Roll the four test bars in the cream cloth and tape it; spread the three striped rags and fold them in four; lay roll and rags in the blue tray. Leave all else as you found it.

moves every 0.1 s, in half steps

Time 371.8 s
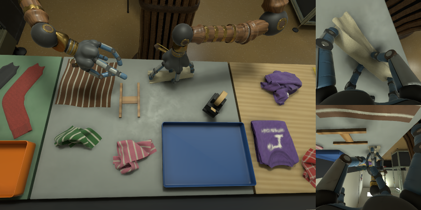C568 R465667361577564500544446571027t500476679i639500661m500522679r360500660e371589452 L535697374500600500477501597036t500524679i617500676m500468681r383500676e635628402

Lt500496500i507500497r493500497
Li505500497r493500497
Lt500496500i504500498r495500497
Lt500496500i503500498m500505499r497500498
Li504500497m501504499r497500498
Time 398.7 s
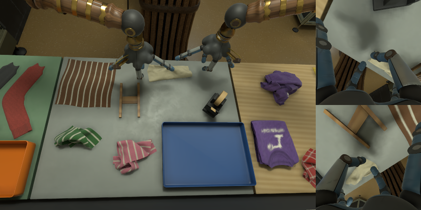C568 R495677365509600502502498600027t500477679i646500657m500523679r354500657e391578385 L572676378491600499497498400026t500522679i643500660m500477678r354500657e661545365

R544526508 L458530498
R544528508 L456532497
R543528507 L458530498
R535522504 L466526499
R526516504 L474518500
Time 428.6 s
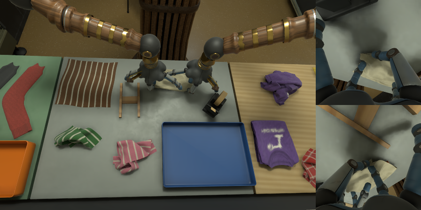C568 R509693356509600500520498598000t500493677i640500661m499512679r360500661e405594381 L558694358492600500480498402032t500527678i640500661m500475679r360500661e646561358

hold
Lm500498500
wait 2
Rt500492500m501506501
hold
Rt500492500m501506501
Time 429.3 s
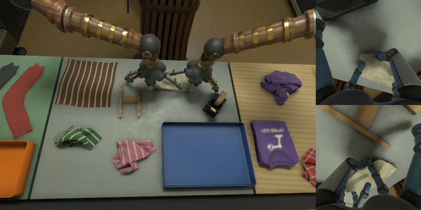C568 R509693356509600500520498598003t500490676i640500661m500512679r360500661e405594381 L558694358492600500480498402035t500527679i640500661m500473679r360500661e646561358

Rt500490501m500506501
Rt500488501m500506500
Rt500490502m500506500
Rm500506500
Rm500506500
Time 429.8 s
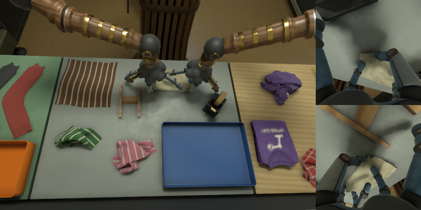C568 R509693356509600500520498598029t500474679i640500661m500523680r360500661e405594381 L558694358492600500480498402035t500527679i640500661m500473679r360500661e646561358

hold
Rm500503499
hold
hold
R499490502 L501490503
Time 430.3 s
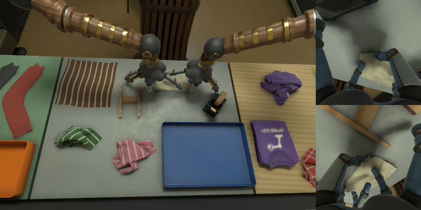C568 R509693356509600500520498598035t500473679i640500661m500527679r360500661e405594381 L558694358492600500480498402035t500527679i640500661m500473679r360500661e646561358

R499480502 L501480503
R500472504 L501472503
R500468504 L503468503
R498468504 L503466503
R500468506 L502468505
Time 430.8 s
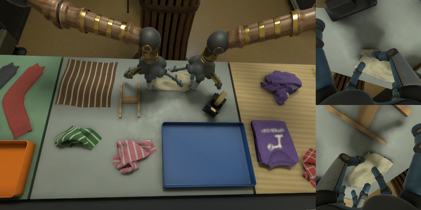C568 R509685356509600500520498598035t500473679i640500661m500527679r360500661e404591380 L559686358492600500480498402035t500527679i640500661m500473679r360500661e648555358

R498472514 L501472513
R497476523 L503476523
R495478537 L505476535
R493478547 L508476544
R493480553 L507478551
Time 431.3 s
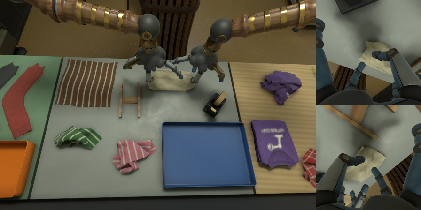C568 R507679365509600499520499598035t500473679i640500661m500527679r360500661e400589381 L560679366491600500480498402035t500527679i640500661m500473679r360500661e652552359

R492482555 L505480550
R493488547 L506486544
R496492535 L505490535
R498496521 L503494519
hold
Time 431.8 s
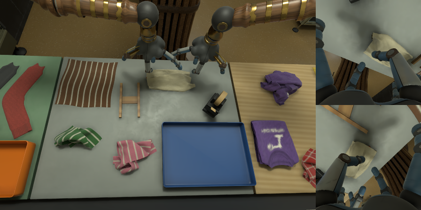C568 R506676374509600499520499598035t500473679i640500661m500527679r360500661e398589384 L561676375492600500480498402035t500527679i640500661m500473679r360500661e654552361

L499500502
hold
Rt500503500i506500497m500498500r494500497 Lt500497500i506500497m500503500r494500497
R500506506t500506500m500492500 L498506504t500497498m500504498
R498514510m500494501r496500498 L496514505t500490495i501500500m500515493r498500500
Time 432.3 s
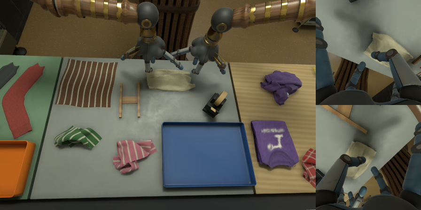C568 R506677374509600500520498598027t500477679i646500657m500524679r354500657e398589384 L561678375492600500480498402028t500524678i646500657m500476678r354500657e654553361

R497520512t500506500m500495500 L494520504t500499500i499500500m500501500r499500500
R498524514t500502499m500498499 L492524503t500493498i498500502m500510496r502500502
R498528514t500507497i497500503m500489495r503500503 L491528505t500487493i492500506m500517489r505500504
R498528514t500502500i500499500m500497500r500499500 L493530506t500501501i501500499m500498501r500500499
R497528512t500504498i499500501m500494497r501500501e502516512 L496528505t500499500i498500502m500503500r502500501
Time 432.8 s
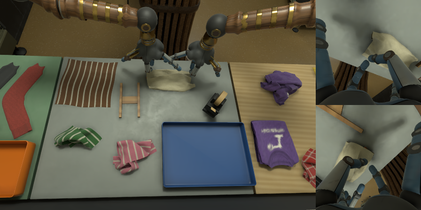C568 R505685377509600500520498598012t500484678i645500659m500516677r355500659e398592387 L559685376492600500480499402008t500516675i642500661m500488672r357500660e651559361

R497526507t500510495i496500503m500486492r504500504e502516512 L497526503t500510506i506500495m500486509r496500497
R497526507t500498501i502500498m500502502r499500499 L497524503
R500524504t500495503i504500496 L499524502
R500526504i505500496 L499526502i503500497
R498526504i505500496r496500496 L499524502i504500496
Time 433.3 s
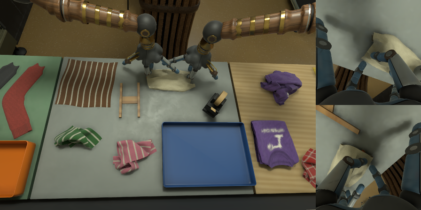C568 R505692379509600500520498598015t500482679i643500660m500517679r357500660e398596389 L558692376492600500480498402025t500523679i643500660m500478679r354500658e650565361

R498522504 L499522502
R499520502m500501500 L501520503
R499516502r495500496 L501516503
R499512502 L500512500
Rr497500497
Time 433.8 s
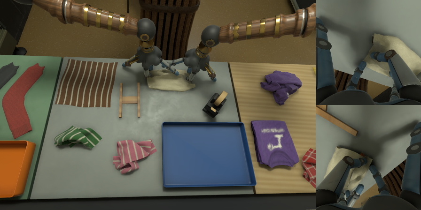C568 R505697378509600500520498598016t500482679i645500659m500518679r354500657e399597390 L558697375492600500480498402025t500523679i643500660m500478678r354500658e649569361

L501500503
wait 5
L502500501m500499501
hold
R501500503
Lm500498500
L499502502
Lm501498500
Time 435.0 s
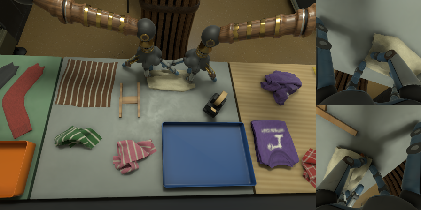C568 R505697379509600500520498598016t500482679i645500659m500518679r354500657e399597390 L558697375492600500480498402025t500523679i643500660m500478678r354500658e649569362

R501502498502500501500 L501502503m501498501
R501504498504500500500
Rt500500501
R502502501
Rt500498502 Lm501498502
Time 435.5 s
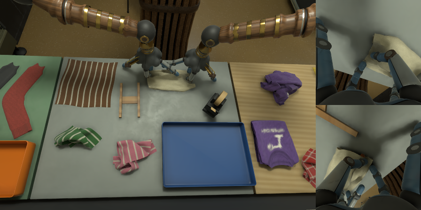C568 R505697378509600501520497598013t500485678i645500659m500518679r354500657e399597389 L558697376492600500480498402025t500522679i643500660m500478678r354500658e649569362

R501502503 Lt500501500
Rt500503501m500495500 Lt500496500i503500497m500502501
Rt500504501 L500504500t500495500m500504501
R500504504t500505500m500494500 L500504500t500495500m500504500
Rt500505500m500494500 Lt500495500m500504500
Rt500505500m500494499 Lt500495500m500504500
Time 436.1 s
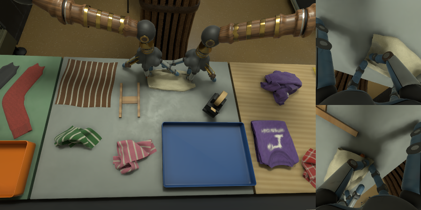C568 R505697378509600501520497598001t500491679i645500659m500511680r354500657e399597389 L558697375492600500480498402012t500515679i642500661m500484678r354500658e649569361

Rt500505500m500494499 Lt500495500
Rt500506500m500492501 Lt500496500m500503501
Rt500508495i500500499m500488493r502500502 Lt500496500m501503501
Rt500520488i497500502m500473482r507500506 Lt500496501m501504501
Rt500530480i494500505m500460470r507500506 Lt500496500m501504500
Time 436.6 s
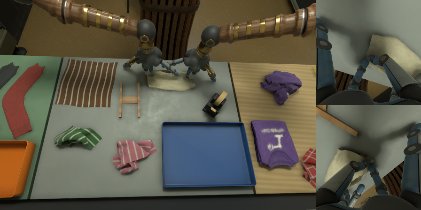C568 R505697378509600501520497598000t500491681i641500662m500510681r356500659e399597389 L558697376492600500480498402000t500509679i642500661m499490679r354500658e649569362

Rt500530481i494500505r508500506 Lt500495500m501504500
Ri495500504r508500506 Lt500494501m500506502
Ri495500503r508500506 Lt500493499m500506499
R501508503i496500503r508500505 Lt500484491i501500499m500520488r502500502
Ri497500502r508500505 Lt500474484i497500502m500533477r506500505
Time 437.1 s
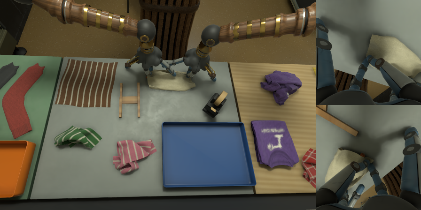C568 R505696378509600501520497598000t500492681i631500670m500509682r370500669e399597389 L558697375492600500480498402000t500506681i641500662m499493680r355500659e649568361

Ri496500503r508500505 Lt500471481i494500505m501539472r510500508
Ri498500501r508500505 Li493500505
R500508504r509500505 Lt500471481i495500504r508500506
Li496500503r508500506
Ri497500502 Li494500504r508500505
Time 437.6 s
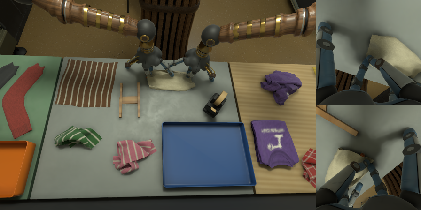C568 R505696378509600501520497598000t500492681i628500671m500509682r381500676e399597389 L558697375492600500480498402000t500506682i632500669m499494681r369500669e649568361

R500508504i496500503r503500501 Li497500502r507500504
Ri496500502r503500501
Rt500530480i500500499 Li499500501r506500503
Ri503500498 Lr506500503
Lr506500503
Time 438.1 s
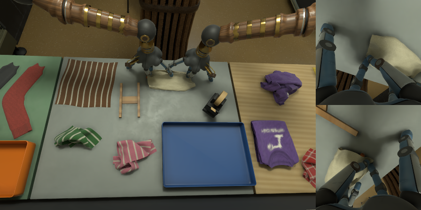C568 R505696378509600501520497598000t500492681i625500674m500509682r384500677e400597389 L558697375492600500480498402000t500506682i628500672m499494681r379500674e649568361

Li501500499r505500503
Li501500499r505500502
Lr503500501
Li497500502
R500506504500500500500 L501506503i496500502r501500500
R500498504 L502498501
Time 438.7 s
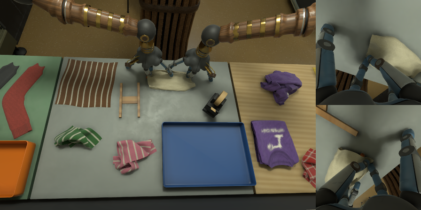C568 R505696378509600501520497598000t500492681i627500673m500509682r384500677e399597389 L558697376492600500480498402000t500506682i626500673m499494681r384500677e649568361

R501490503 L500490500i498500501
R503478499498500499500 L500480500i496500502
R503472499 L500476500
R502476501497500501500e498496499 L500478500
R502484501 L499484502i497500501
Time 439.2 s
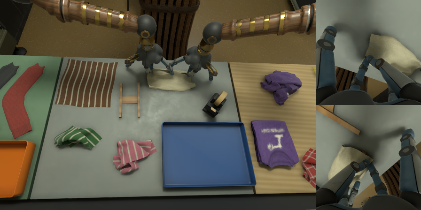C568 R505691378509600500520498598000t500491681i627500673m500509682r384500677e399595388 L558692375492600500480498402000t500506681i621500675m499494681r385500677e650565361

R500492500 L500490500
Li497500501
Lt500500498i508500495m501501498r488500494
R501500503 Li517500490m501500498r480500489
Lt500500497i520500488r478500487
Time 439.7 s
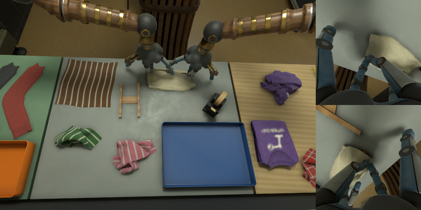C568 R505690377509600500520498598000t500491681i627500673m500509682r384500677e399595388 L558691375492600500480498402000t500508681i626500672m500492681r375500672e650564361

Li516500489m500500498r483500489
Lt500496497m500504497
Lt500495497i503500498m500505496r498500498
Li497500503m500506497
Li494500505r502500502
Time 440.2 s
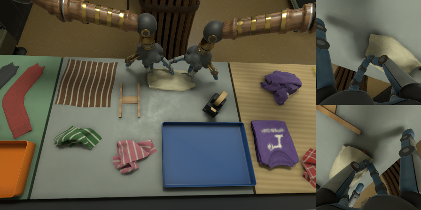C568 R505690378509600500520498598000t500491681i627500673m500509682r384500677e399595388 L558691375492600500480498402000t500508679i641500662m500492679r360500662e650564361

Li498500502r506500505
Lr507500505
Li500500499m500505497r503500502
Lt500497498r501500501
Li497500502r503500502
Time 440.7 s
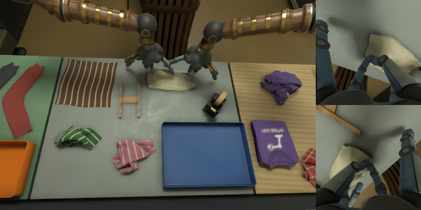C568 R505690378509600500520498598000t500491681i627500673m500509682r384500677e399595388 L558691375492600500480498402000t500508679i637500665m499492679r365500666e650564361

Li495500504r502500501
Lm500504498r499500499
Lr501500500
hold
Lt500497498
hold
Li500500499
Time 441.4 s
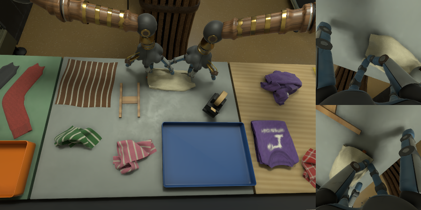C568 R505690378509600500520498598000t500491681i627500673m500509682r384500677e399595388 L558691375492600500480498402000t500509679i632500669m499492679r369500668e650564361

Lm500503497
Lt500497498i500500499
hold
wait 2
Li500500501
hold
